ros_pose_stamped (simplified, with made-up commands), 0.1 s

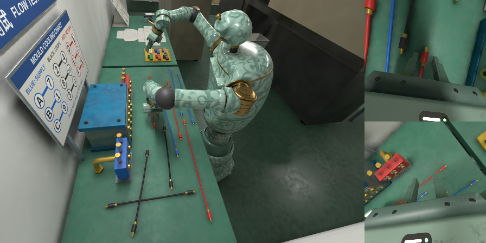R 526 -303 296, 45 -13 -88, -28 -96 0, 34. L 463 110 34, -8 46 -89, 99 17 0, 34. Base. Camera 377 775 790, -8 -67 -74, -100 2 9
right_pose: {position: {x: 0.5263, y: -0.3028, z: 0.2956}, orientation: {x: 0.961, y: -0.139, z: 0.238, w: 0.035}}
right_gripper: {position: 0.0339}
left_pose: {position: {x: 0.4633, y: 0.1097, z: 0.0337}, orientation: {x: -0.627, y: -0.741, z: -0.153, w: 0.184}}
left_gripper: {position: 0.0337}
base: {forward: 0.0000, left: 0.0000, turn_left: 0.000}

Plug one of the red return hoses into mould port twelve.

right_pose: {position: {x: 0.5261, y: -0.3026, z: 0.2957}, orientation: {x: 0.961, y: -0.139, z: 0.238, w: 0.035}}
left_pose: {position: {x: 0.4629, y: 0.1103, z: 0.0183}, orientation: {x: -0.627, y: -0.742, z: -0.151, w: 0.181}}
base: {forward: 0.0001, left: 0.0002, turn_left: 0.000}
